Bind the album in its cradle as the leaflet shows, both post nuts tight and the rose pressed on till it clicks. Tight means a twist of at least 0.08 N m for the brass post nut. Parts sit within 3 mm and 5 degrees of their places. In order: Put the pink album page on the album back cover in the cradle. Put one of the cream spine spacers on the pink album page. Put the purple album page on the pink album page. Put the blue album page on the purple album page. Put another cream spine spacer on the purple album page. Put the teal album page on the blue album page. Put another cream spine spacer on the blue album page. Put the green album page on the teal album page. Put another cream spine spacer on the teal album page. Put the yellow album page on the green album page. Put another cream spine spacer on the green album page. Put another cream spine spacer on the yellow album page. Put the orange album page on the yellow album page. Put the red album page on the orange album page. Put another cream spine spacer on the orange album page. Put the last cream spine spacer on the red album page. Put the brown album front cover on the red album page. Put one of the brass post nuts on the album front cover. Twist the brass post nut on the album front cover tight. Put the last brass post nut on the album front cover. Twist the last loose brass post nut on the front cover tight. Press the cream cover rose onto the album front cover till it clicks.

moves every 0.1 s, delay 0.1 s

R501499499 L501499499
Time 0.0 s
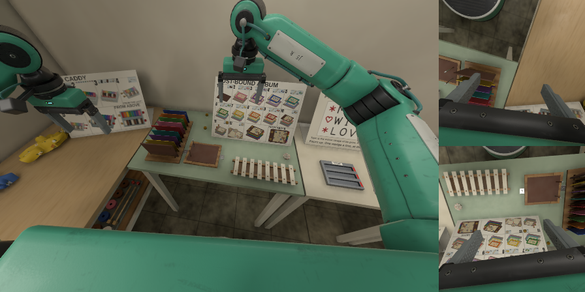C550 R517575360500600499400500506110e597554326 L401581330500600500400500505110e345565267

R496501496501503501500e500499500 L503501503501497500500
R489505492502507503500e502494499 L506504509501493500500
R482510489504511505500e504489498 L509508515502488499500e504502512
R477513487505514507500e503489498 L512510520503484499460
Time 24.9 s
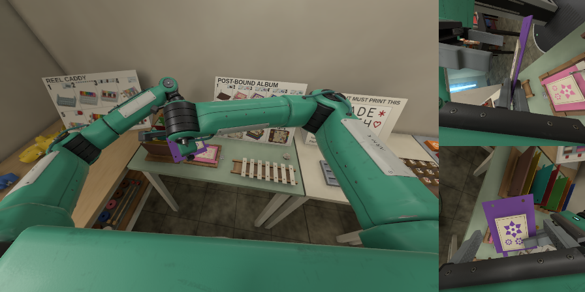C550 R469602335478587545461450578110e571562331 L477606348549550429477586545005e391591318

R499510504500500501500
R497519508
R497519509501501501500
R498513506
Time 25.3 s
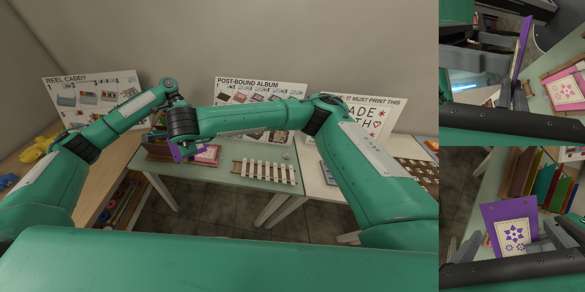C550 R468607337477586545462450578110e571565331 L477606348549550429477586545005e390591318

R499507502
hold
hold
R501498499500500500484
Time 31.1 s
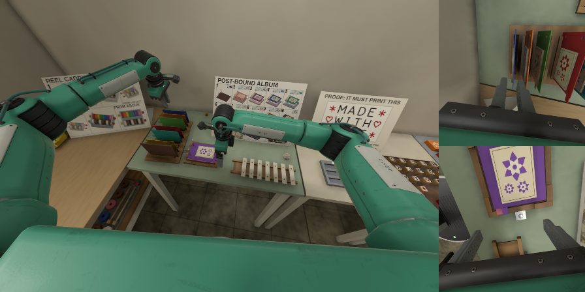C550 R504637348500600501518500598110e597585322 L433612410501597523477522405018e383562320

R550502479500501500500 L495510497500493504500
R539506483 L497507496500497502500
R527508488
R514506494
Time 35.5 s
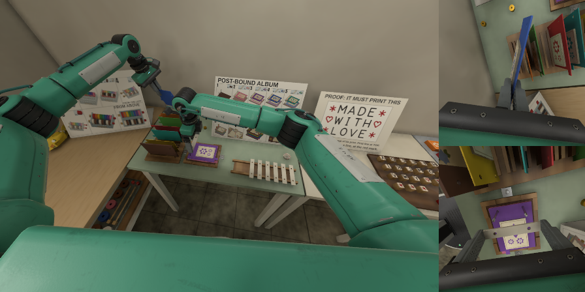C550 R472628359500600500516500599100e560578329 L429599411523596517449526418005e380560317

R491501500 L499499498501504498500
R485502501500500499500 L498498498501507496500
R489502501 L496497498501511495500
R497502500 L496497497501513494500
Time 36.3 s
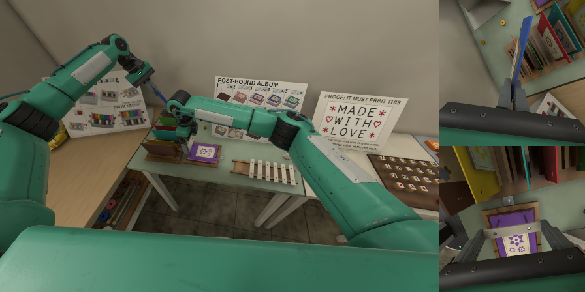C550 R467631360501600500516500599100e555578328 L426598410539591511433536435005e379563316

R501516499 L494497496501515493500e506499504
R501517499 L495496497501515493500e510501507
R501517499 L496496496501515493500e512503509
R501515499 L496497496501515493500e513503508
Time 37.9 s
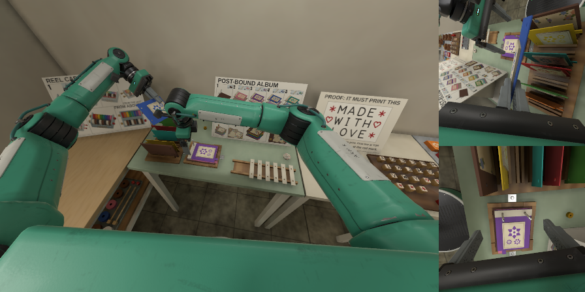C550 R468621354497599517497483599110e561574330 L436598389566566464433573511005e384573318

R502477477511487502500 L528502469501515493500
R503476476510488502500 L528502469501515492500
R502476476510487501500 L528502469500515492500
R502476477511487501500 L528502469500515493500
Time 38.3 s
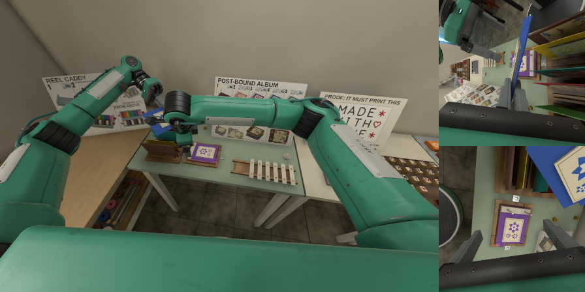C550 R469611344489594531479467592110e567568331 L448599376563559450446580526005e383579317

R502476477511488502500 L528502469501515493500
R502479478510488502500 L528502469501515493500
R501488485507491501500 L528503469501514493500e509510503
R499498494504495501500 L528504469501513493500
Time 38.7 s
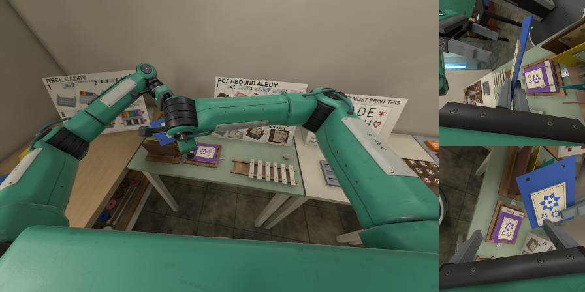C550 R469602336480588542465453581110e571561331 L459600365557554438460584537005e386585317

R499501499502498500500 L530506471501512494500
L531509473501510495500
R501499498 L526509479500506497500
L520508485
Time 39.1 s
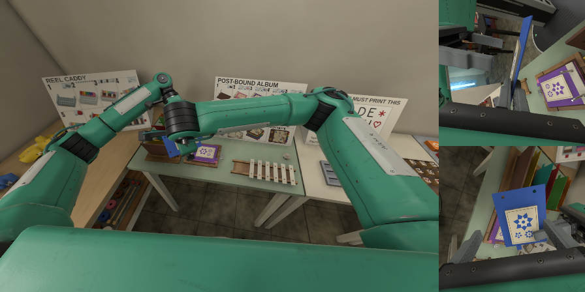C550 R469602335478587545462450578110e572561331 L472603352550550429476586544005e390590317

L511504492
hold
L501499499
hold
hold
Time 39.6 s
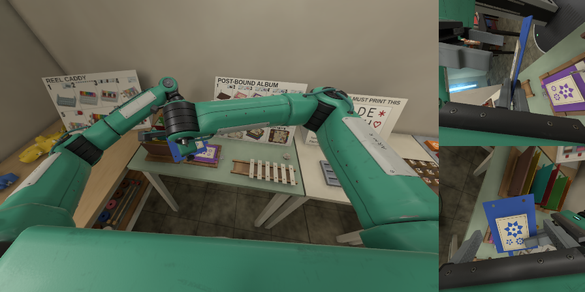C550 R469602335478587545462450578110e571561331 L477606348549550428477587545005e391592318

hold
R499510505500499501500
R497520510500499502500
R497519510
R498513506
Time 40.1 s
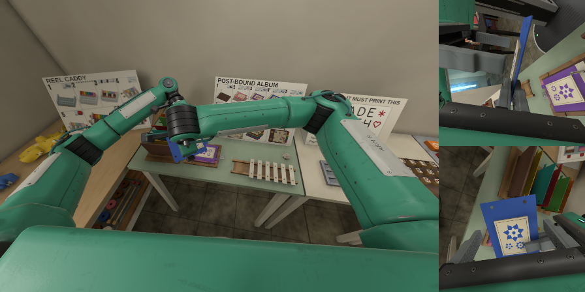C550 R468606337476586544462450578110e572564331 L477606348549550428477587545005e391592318

R499506502
R500501500
hold
hold
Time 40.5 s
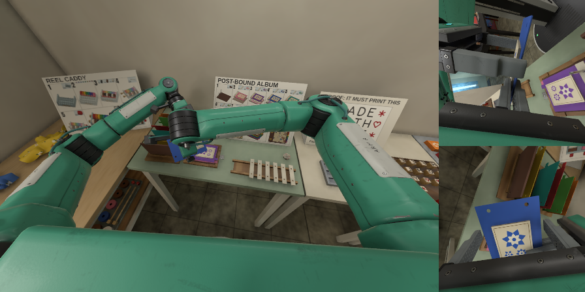C550 R467610339476586544462450578110e572566331 L477606348549550428477587545005e391592318

R501499499501500500484
hold
hold
hold
L501499499500500500515
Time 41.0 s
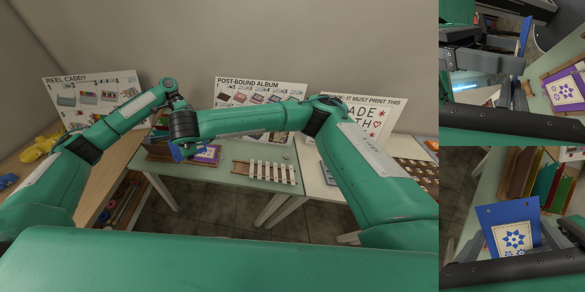C550 R467610339476586545462449577099e572566331 L477606348549550428477587545005e391592317

L501499499500500500513
hold
hold
L500498500
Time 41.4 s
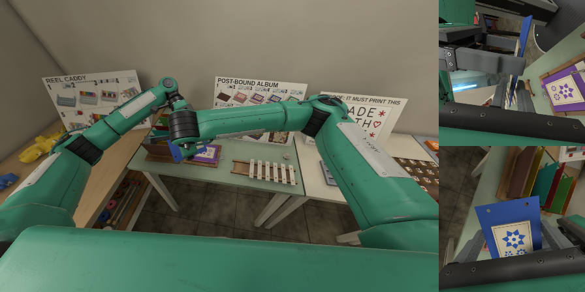C550 R467610339476586545462449577099e572566331 L477606348549550428477587544018e391592317

L496492509
R501500499499501500500 L490486520
R504503502497503500500 L483483529500497502500
R507506506494507499500 L477485533500493504500e499475508
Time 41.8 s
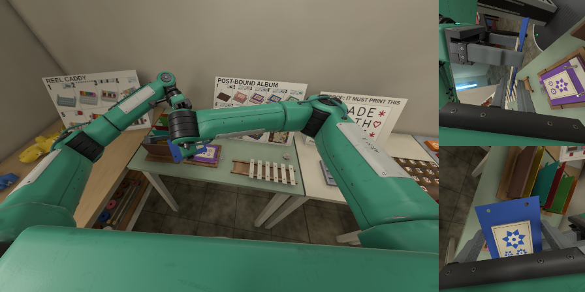C550 R467610339477587544463450578099e572566331 L474602355549550429477587544018e393590319

R510509510491510499500 L473492529500488505500e487472502
R511511513489512499500 L472500522499485507500
R512512514489513498500 L474505518499484508500
R513512513489513498500 L477504516499483508500
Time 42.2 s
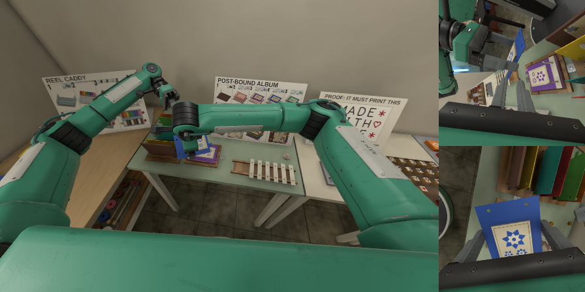C550 R471615345485593534475463590099e573569330 L461600367557553438461585537018e388581320

R513512513488514498500 L481504512499483507500
R512512513488514498500 L485504509499484507500
R512512513489513498500 L489503506499484508500
R512512513489513498500 L492502504499483508500
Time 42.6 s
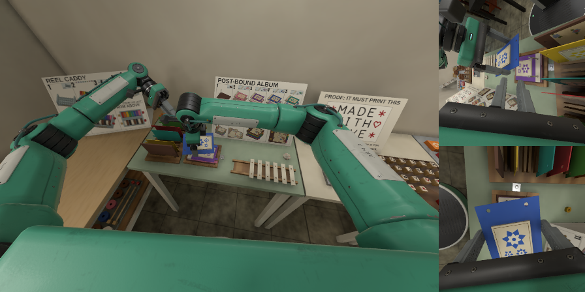C550 R476621351494598519494481598099e572573330 L453602372565559452444580523018e381580315

R512511512489513498500 L494502502499483508500
R511511511489512499500 L495502500499484507500
R508512508492509499500 L496502500499487506500
R505512505496506499500 L498501500500491504500
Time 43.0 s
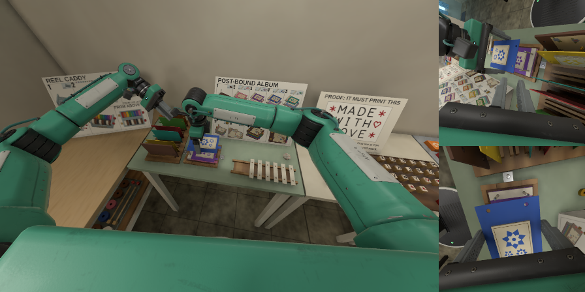C550 R481627357499600503512498599099e572576329 L450604374568566468432573506018e373578309

R503508502 L500500500500495502500
hold
R501499499500500500500
hold
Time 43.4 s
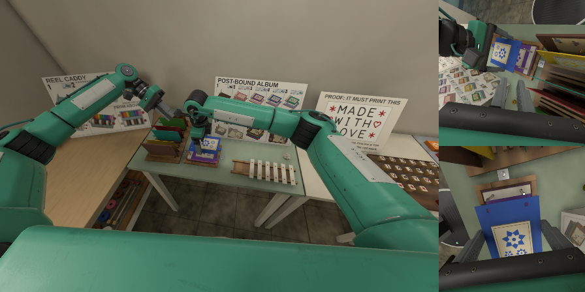C550 R482630358500600501516499599099e571578329 L450604374568568472429571502018e371578307

R500499499 L500499498
R494500500 L499499499500496502500
R488501501499500500500 L498500500500492504500
R491502500 L495501500499488506500
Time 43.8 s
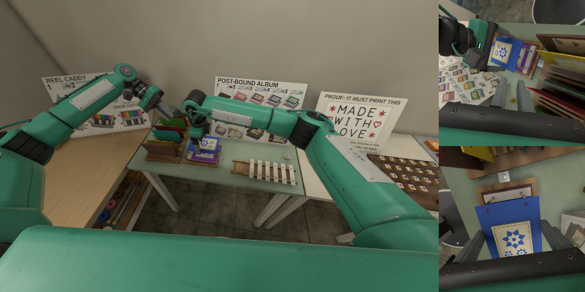C550 R479630358500600500516500599099e569578329 L449604374567569474428569498018e370577306

R497503499 L494502500499485507500
R502504499 L495502500499483508500
R502506499 L495502500499483508500
R501513499 L494502500499484507500
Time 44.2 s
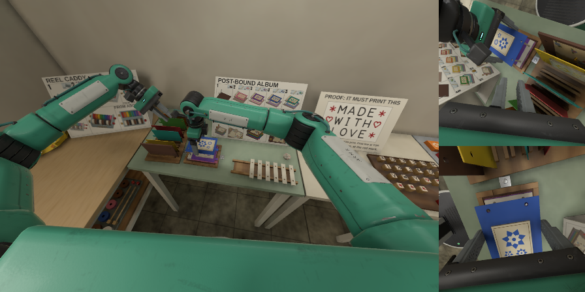C550 R478632358500600499516501599099e567579329 L446606375564576488423561480018e366575302

R500520499 L493502500499484507500
R501523499 L493502501499484507500
R501521499 L493502500498484508500
R501514499 L493502500498483508500
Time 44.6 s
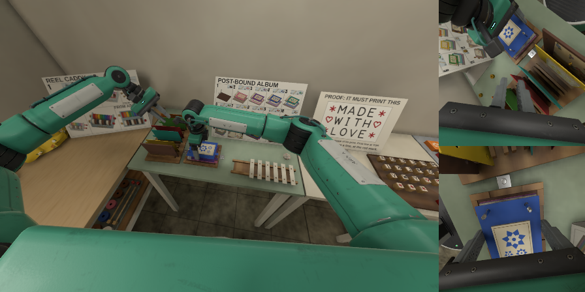C550 R478641358500600499516501599099e567583328 L443607375556583502425552460018e362573297

R501506498500500500514 L494502500499483508500
L493502499499484508500
R502497499 L492502499499484507500
R506488497 L492502500499484507500e499493500
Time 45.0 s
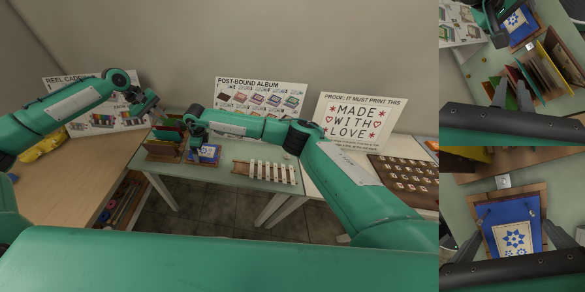C550 R478644358500600499516501599110e566585327 L439609376544589512432542440018e360570295

R513479495 L493502500499484508500
R529482489500501500500 L493501499499484508500
R543491484e544503494 L493501498499484508500
R550496481 L492502498499484508500
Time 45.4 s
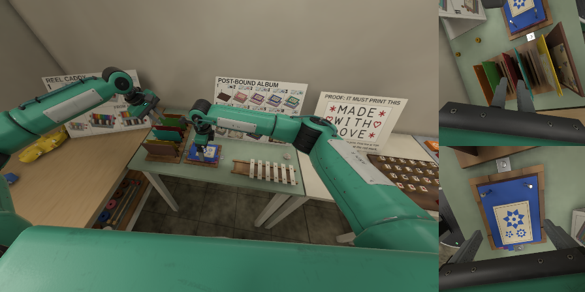C550 R487637355500600499517501599110e574582328 L436610376529594520445534424018e359567295

R551497481500501500500 L492502499499484508500
R550498481 L491501499499483508500
R550498481 L492501498498483508500
R551498480 L492502498498484507500
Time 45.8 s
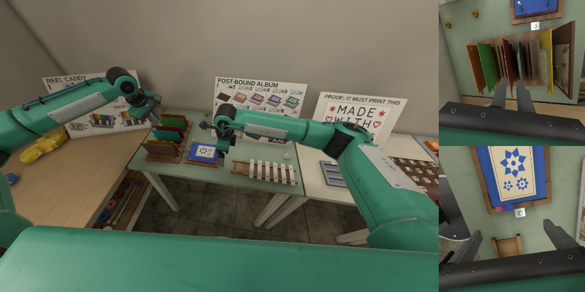C550 R509637347499600500518500598110e596584323 L431611376512596523462526411018e360566296

R551498480500501499500 L492502498499484508500
R550501481 L492501498499484508500
R547504482 L493501497499485507500
R537507486 L494506494499489505500
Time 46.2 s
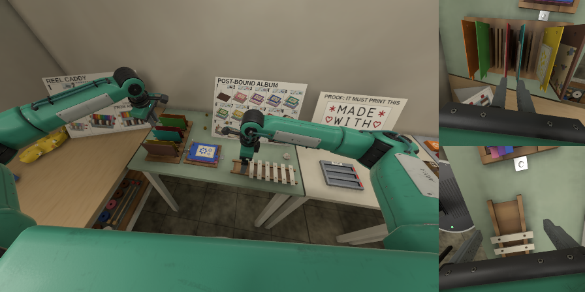C550 R528636340500600500519500598110e617583313 L428613375498597522480521404018e362566299

R526508490 L496510492500494504500
R513505494 L497508494500497502500e501500501
hold
hold
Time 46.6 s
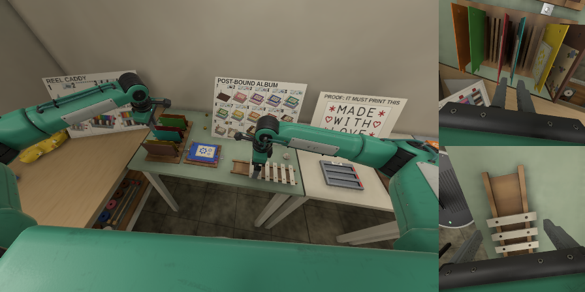C550 R539639336500600500518500598110e628583305 L426616373489597521490520402018e362566300

hold
R497508500 L501508500
R494517501 L502517502
R496518501 L501523504
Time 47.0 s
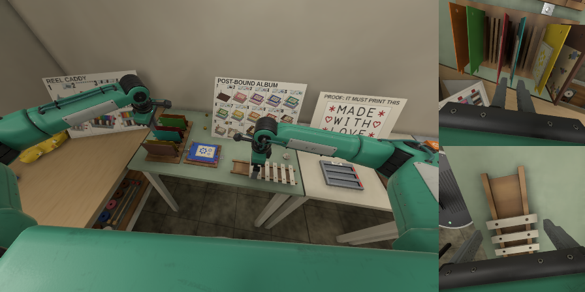C550 R539642336500600500519500598110e627584306 L426619373490597521490520402018e362566300

R498513500 L501524504
R500506499 L501521503
L501515502500500500500
L501507502497500500500
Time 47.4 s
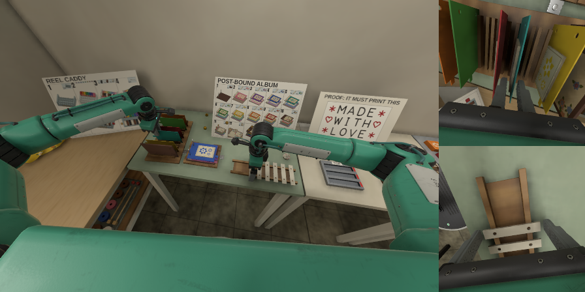C550 R538647337500600500519500598110e625587306 L426629375489597520490519402018e364571301

L501501502495500500500
L501498502496500500500
L501498500
hold
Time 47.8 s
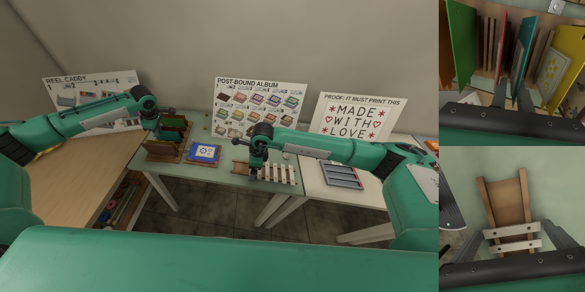C550 R538647336500600500519500598110e626587306 L426630376490598515490514401018e366572303

R500499499501501500484 L500499499501500500482
L500499499
R501500499500500500500
hold
